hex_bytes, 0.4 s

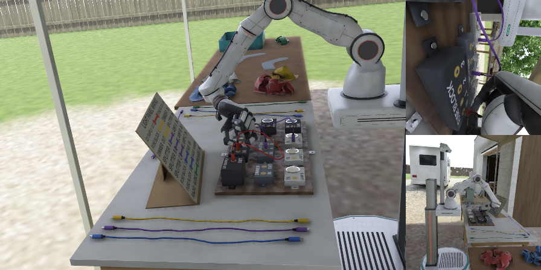R 60 618 1447, -22 55 -81, 97 0 -26, 0, tips 24 53 155, 26 79 157, 9 64 89, -14 61 79, -31 59 72. Base. Camera 687, -4 36 93, 99 11 0

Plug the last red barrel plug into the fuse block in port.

8227FB815800800800FFF800800800800800800800800800800800800800800800800800800
